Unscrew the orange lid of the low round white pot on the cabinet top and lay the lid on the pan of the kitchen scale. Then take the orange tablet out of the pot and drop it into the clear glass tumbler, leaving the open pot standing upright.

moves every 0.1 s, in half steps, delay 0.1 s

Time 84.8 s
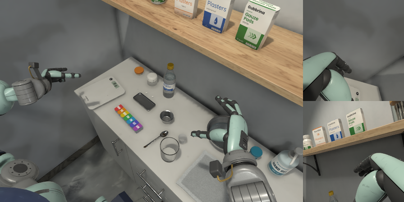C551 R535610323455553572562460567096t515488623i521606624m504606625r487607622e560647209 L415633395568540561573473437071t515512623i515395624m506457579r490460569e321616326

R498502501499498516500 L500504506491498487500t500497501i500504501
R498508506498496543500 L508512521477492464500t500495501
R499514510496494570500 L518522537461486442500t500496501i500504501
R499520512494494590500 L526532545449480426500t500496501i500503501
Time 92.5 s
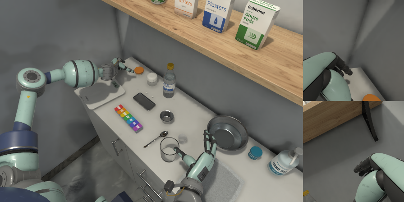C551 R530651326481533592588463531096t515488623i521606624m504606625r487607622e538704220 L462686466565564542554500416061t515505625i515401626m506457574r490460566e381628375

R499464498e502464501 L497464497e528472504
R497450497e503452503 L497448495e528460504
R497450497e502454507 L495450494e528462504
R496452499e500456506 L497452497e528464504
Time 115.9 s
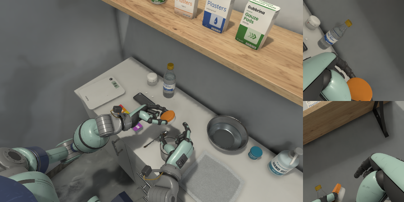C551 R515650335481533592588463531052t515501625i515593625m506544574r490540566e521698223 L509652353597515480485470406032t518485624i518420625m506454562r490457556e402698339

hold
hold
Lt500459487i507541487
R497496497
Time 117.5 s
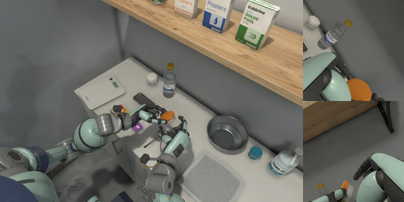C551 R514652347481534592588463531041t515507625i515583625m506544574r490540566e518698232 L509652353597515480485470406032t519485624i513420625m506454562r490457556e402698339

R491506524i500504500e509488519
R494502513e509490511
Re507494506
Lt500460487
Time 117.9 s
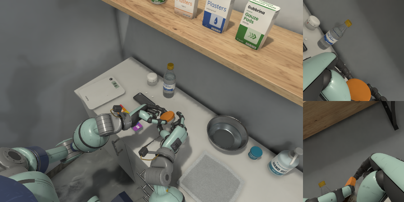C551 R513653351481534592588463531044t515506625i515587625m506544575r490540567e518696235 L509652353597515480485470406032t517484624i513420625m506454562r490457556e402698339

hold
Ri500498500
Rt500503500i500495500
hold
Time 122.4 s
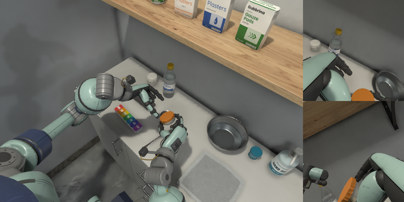C551 R513653351481534592588463531030t514514624i514573625m506546562r490544556e518697235 L503639358560573466477475406061t515505624i515402625m506457574r490460566e414654371

L501494498508510523500e511444514
Rt503534491i505467488
Rt503526495i503475493m500500499r500500499 L499498498500500500500
Rt503519497i500481495
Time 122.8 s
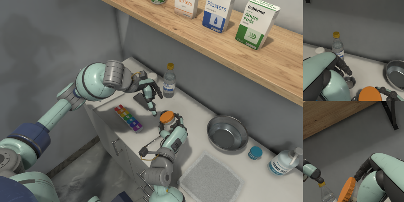C551 R513653350481534592588463531030t513514624i520573626m506546562r490544556e518697235 L503639358546582467475476406061t515505624i515402625m506457574r490460566e415646373

Rt505521496i497479494
Lt500501500i501499500m500500504r500500501
Rm500500501r500500501 Lt500503500i503496500m499497521r500502513
Lt501505499i505494499m498475542r499493537
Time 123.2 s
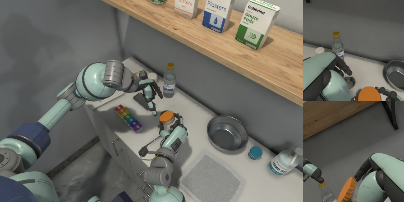C551 R513653350481534592588463531031t516513624i515573625m506546562r490544555e518697235 L503638358546582467475476406063t514506624i516400625m506457581r490461570e415646373

Lt501506499i505495499m498451543r497456553
Lm499443527r498439540
Lm500467509r499449516
Lm500482501
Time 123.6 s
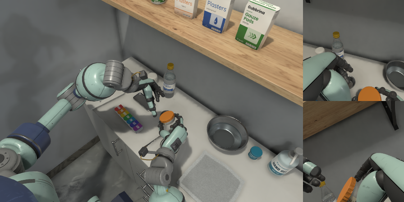C551 R513653350481534592588463531031t516513624i515573625m506546563r490544556e518697235 L503638358546582467475476406096t515512623i521395624m504401626r488406624e415646373

Rt500522496 Lr500487498
Rt500524496i503477494 Lt500498500i500505501m500502499r500497499
Rt501529494i504473492 L504506493t500495501i500509501m500508499r500504499e505502497
Rt502533492i505470490 L512516487499502502500t500492502i500511501m500511500r500510499e507498498
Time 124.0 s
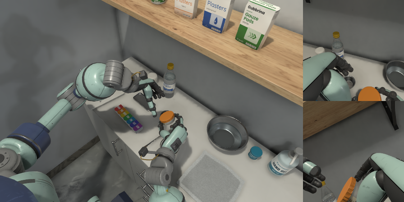C551 R513653350481534592588463531031t515513624i515573625m506546563r490544556e518697235 L503639358546582467475476406095t515510623i521400625m504400625r488399622e415646373

Rt503537490i505466488 L518524482t500491501i500505500m500505500r500510499e506494500
Rt504540488i505463485 L523528480499502502500i500504500m500505500r500504500e508490500
Rt504542487i505461484 L523528480i500503500m500504500r500503500e508488500
L523528480499502502500t499496500
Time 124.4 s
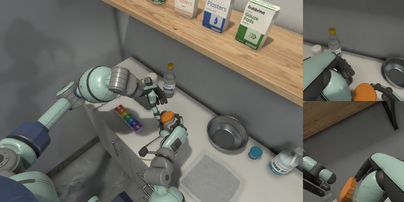C551 R513653351481534592588463531030t515514624i516573625m506546563r490544556e518697235 L508645354545583466474475407078t516501625i521408626m504408625r488407621e415644373

Rt504538489i505464486 L518524482t500495500i500502500
Rt503530493i502471491m500500499r500500499 L513518485t500483501i500508501m500504500
Rt503522497i502479495 L507508492t500499500i500501500m500501500
Rt502520497i503482496 Li500498500m500499500
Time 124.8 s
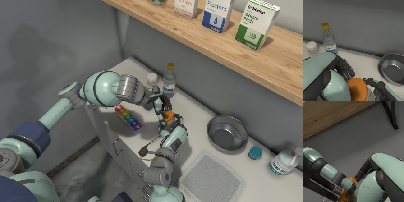C551 R513653350481534592588463531031t515514624i514573625m506546562r490544555e518697235 L511649352544583465474475407064t515491625i521413626m504411625r488409621e417645372

hold
Rm500500501
Rt502524496i504477494r500500501 Lt500500499m500502500r500502500
Rt502529494i504473492 Lt500496500i500503500m500505500r500506500
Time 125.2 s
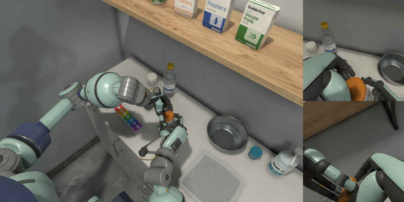C551 R513653350481534592588463531031t515513624i515573625m506546562r490544555e518697235 L511649352544583465474475407072t515497624i521409626m504410625r488409621e418645372

Rt502533492i504470490 Lt500495500m500505500
Rt503537490i505466487 Lt500494500m500505500r500505500
Rt504540488i506463485 Li500503500m500505500r500505500
Rt504542487i507461484 Lt500496500m500501500r500505500
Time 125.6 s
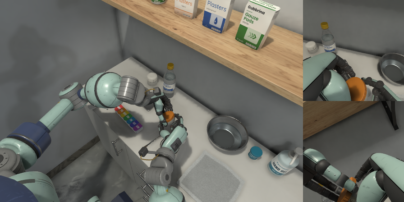C551 R513653350481534592588463531030t515514624i514573625m506546563r490544556e518697235 L511649352544583465474475407062t515491624i521413626m504415625r488416621e417645372

Lt500495500i500503500m500499500r500505500
Rt503539489i505464487 Li500503500m500499500r500505500
Rt502530493i503471491m500500499r500500499 Lt500496500i500503500r500505500
Rt502522496i502479495 Lt500496500i500503500r500505500
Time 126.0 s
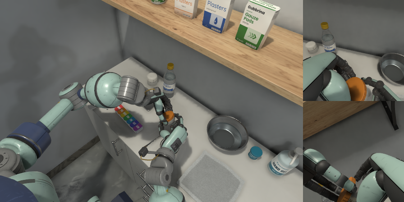C551 R513653350481534592588463531030t514514624i516573625m506546562r490544556e518697235 L511649352544583465474475407056t515486624i521416626m504414625r488422621e417645372

Rt502520497i502481496 Lt500496500i500499500r500499500
Lt500495500i500502500m500502500r500497500
Rt502520497m500500501 Lt501480496i500512499m500507499
Rt502522496i502479494r500500501 Lt503466490i500521497m500512498r500501500
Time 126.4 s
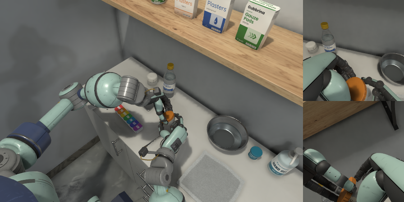C551 R513653350481534592588463531031t514513624i515573626m506546562r490544555e518697235 L511649352544583465474475407053t515484624i521416626m504415625r488421621e417645372

Rt503527495i503475493 Lt503462488i500524496m500513498r500504500
Rt503531493i504471491 Lt503462487i499526495m500516497r500506499
Rt503535491i504468489 Lm501516497
Rt504539489i505465486 Lt503462487r500506499
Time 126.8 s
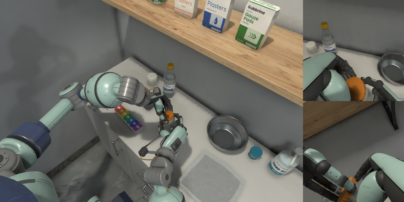C551 R513653351481534592588463531031t515513624i516573625m506546563r490544556e518697235 L511649352544583465474475407049t516481624i522418626m503416625r487422621e418645372

Rt504542487i506461484 Lt502461486
hold
Rt503539489i506465487
Rt503530493i503471491m500500499r500500499
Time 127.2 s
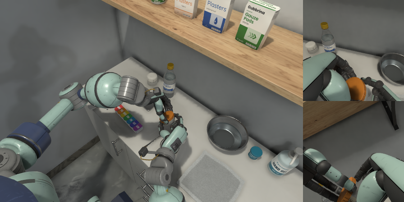C551 R513653350481534592588463531030t514514624i518573626m506546563r490544556e518697235 L511649352544583465474475407049t516481624i522418625m504416625r487423621e417645372

Rt503522496i500479494 L497500497499500502500
Rt504526495i500475493
Rt504525495i501477493
Rt503521497i501482496 L499498498
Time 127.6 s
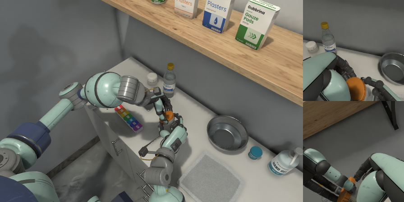C551 R513653351481534592588463531031t515513624i516573625m506546562r490544555e518697235 L511649352543583465474474407049t516481624i522418625m504416625r487423621e418645372

Rt502516498i501486497
Rt500505500i501495500
Rt499500500i501500500
Ri501501500
